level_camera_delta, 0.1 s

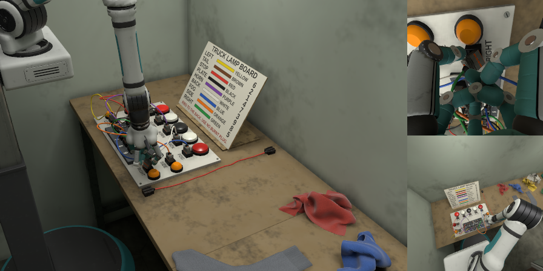R -189 826 1156, 2 98 19, -85 -8 52, 28, tips 0 -34 147, 25 -10 108, -4 -6 133, -14 19 147, 20 6 93. Base. Camera 894, 0 54 84, 100 -1 0

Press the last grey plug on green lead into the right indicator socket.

R500500501499495505499t500500500i500500501m500500500r499501500l499500501
